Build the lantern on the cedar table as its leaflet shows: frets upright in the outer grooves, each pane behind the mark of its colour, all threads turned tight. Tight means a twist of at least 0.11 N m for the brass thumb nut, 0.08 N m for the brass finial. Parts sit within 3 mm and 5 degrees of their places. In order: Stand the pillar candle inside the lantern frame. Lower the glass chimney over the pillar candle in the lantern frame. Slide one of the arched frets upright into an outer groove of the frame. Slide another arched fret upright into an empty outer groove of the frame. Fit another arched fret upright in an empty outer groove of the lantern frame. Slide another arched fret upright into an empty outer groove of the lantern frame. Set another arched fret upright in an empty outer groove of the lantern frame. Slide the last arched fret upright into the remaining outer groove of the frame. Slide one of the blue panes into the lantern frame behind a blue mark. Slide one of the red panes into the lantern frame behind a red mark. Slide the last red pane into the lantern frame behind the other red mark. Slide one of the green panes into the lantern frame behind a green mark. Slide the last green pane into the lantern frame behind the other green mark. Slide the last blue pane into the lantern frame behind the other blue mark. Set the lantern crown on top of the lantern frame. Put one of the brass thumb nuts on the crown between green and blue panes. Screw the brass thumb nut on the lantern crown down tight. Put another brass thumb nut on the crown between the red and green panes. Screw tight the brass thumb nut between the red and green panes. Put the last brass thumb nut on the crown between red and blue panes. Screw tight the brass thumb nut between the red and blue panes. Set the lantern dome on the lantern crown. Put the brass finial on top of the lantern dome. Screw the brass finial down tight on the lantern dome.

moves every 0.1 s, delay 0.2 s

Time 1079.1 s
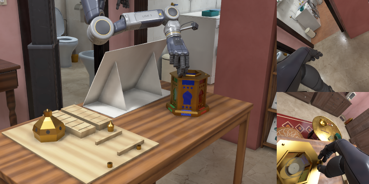C519 R545594577499600500543500410012t514534624i524561625m506561625r490543556l478542551e458555572 L478551789500600500452500412096t515512623i521394624m504394625r487393622l472396602e442559725

R499499501500445499500t501498501r500499504e468495482
R499500500500446499500m500501500r500498507l501498506
R498500499500448500500t501500500i500501500
R498501499501450500500r500500503l500500503
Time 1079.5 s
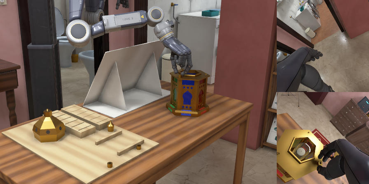C519 R545593577500600499596500472016t514531624i524562625m506562625r490542559l478541554e444553564 L478551789500600500452500412096t515512623i521394624m504394625r487393622l472396602e442559725

R498500498501452501500r500500502l500500502
R499499498501453501500r500500502l500500502
R499499499501453500500
R500498499501451500500r500500502
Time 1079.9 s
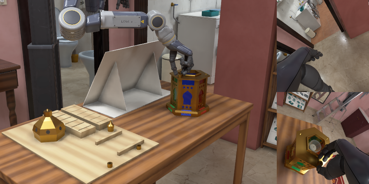C519 R544594577499600498590501544017t515531624i524563625m506563625r490541564l478540558e449538544 L478551789500600500452500412096t515512623i521394624m504394625r487393622l472396602e442559725

R500498500501448500500r500499501
R500498501501445501500
R500498500501443501500
R500498500501442500500e563475518
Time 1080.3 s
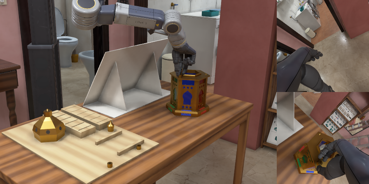C519 R544594577500600499536501593017t515531624i524563625m506563625r490540566l478539559e467530542 L478551789500600500452500412096t515512623i521394624m504394625r487393622l472396602e442559725

R500498501500441500500
R500499501500441500500
R499501501500441501500
R499503500499448501500e538485538
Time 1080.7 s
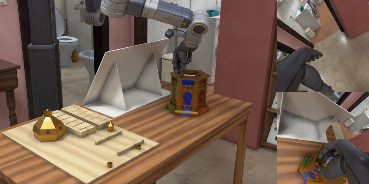C519 R545594577500600500451500587017t515531624i524563625m506563625r490540566l478539559e492520553 L478551789500600500452500412096t515512623i521394624m504394625r487393622l472396602e442559724

R499504500499461500500
R499503499499476500500
R498502499499490500500
hold
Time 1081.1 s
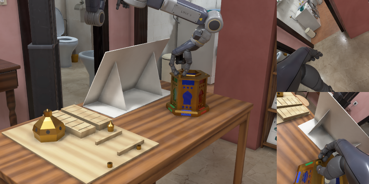C519 R545595577500600500407500537017t515531624i524563625m506563625r490540566l478539559e502516564 L478551789500600500452500412096t515512623i521394624m504394625r487393622l472396602e442559725

R499500499500500500500
hold
hold
Rt500504500i499496500m500496500
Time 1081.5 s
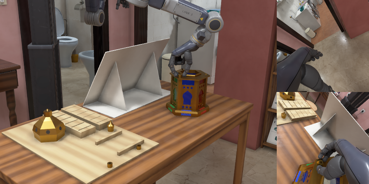C519 R545596577500600500406500533017t515531624i524563625m506563625r490540566l478539559e503516565 L478551789500600500452500412096t515512623i521394624m504394625r487393622l472396602e442559725

hold
Rt500504500i500496500m500496500
Rm500496500
Rt500499500i500501500m500496500
